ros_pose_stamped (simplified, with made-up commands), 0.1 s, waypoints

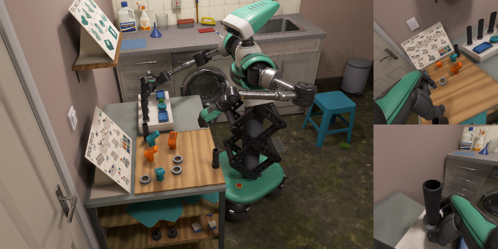R 668 -206 82, 54 15 -83, 26 -97 -1, 33, tips 12 14 124, 17 79 126, 6 45 63, -10 43 56, -22 42 51. L 336 421 231, 1 -20 -98, -100 -3 0, 29, tips 15 -16 125, 15 -77 126, 7 -44 74, -10 -41 66, -21 -39 59. Base. Camera 503 1637 1118, -4 -81 -58, -99 9 -6
right_pose: {position: {x: 0.6683, y: -0.2062, z: 0.0818}, orientation: {x: -0.948, y: -0.123, z: -0.292, w: 0.041}}
right_gripper: {position: 0.0328}
right_thumb: {thumb_x: 0.0124, thumb_y: 0.0141, thumb_z: 0.1240}
right_index: {index_x: 0.0173, index_y: 0.0793, index_z: 0.1261}
right_middle: {middle_x: 0.0064, middle_y: 0.0446, middle_z: 0.0627}
right_ring: {ring_x: -0.0098, ring_y: 0.0428, ring_z: 0.0561}
right_little: {little_x: -0.0219, little_y: 0.0422, little_z: 0.0510}
left_pose: {position: {x: 0.3359, y: 0.4214, z: 0.2312}, orientation: {x: 0.713, y: -0.694, z: 0.074, w: 0.072}}
left_gripper: {position: 0.0291}
left_thumb: {thumb_x: 0.0148, thumb_y: -0.0163, thumb_z: 0.1246}
left_index: {index_x: 0.0147, index_y: -0.0772, index_z: 0.1258}
left_middle: {middle_x: 0.0067, middle_y: -0.0437, middle_z: 0.0741}
left_ring: {ring_x: -0.0097, ring_y: -0.0406, ring_z: 0.0659}
left_little: {little_x: -0.0214, little_y: -0.0390, little_z: 0.0593}
base: {forward: 0.0000, left: 0.0000, turn_left: 0.000}

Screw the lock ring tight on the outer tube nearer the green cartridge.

right_pose: {position: {x: 0.6687, y: -0.2055, z: 0.0831}, orientation: {x: -0.948, y: -0.120, z: -0.292, w: 0.039}}
right_thumb: {thumb_x: 0.0136, thumb_y: 0.0140, thumb_z: 0.1239}
right_index: {index_x: 0.0171, index_y: 0.0804, index_z: 0.1261}
right_middle: {middle_x: 0.0064, middle_y: 0.0446, middle_z: 0.0626}
right_ring: {ring_x: -0.0099, ring_y: 0.0430, ring_z: 0.0561}
right_little: {little_x: -0.0215, little_y: 0.0422, little_z: 0.0509}
left_pose: {position: {x: 0.3360, y: 0.4216, z: 0.2317}, orientation: {x: 0.713, y: -0.694, z: 0.074, w: 0.072}}
left_gripper: {position: 0.0294}
left_thumb: {thumb_x: 0.0140, thumb_y: -0.0154, thumb_z: 0.1246}
left_middle: {middle_x: 0.0067, middle_y: -0.0437, middle_z: 0.0742}
left_ring: {ring_x: -0.0098, ring_y: -0.0407, ring_z: 0.0660}
left_little: {little_x: -0.0215, little_y: -0.0389, little_z: 0.0586}
base: {forward: 0.0006, left: 0.0004, turn_left: 0.000}
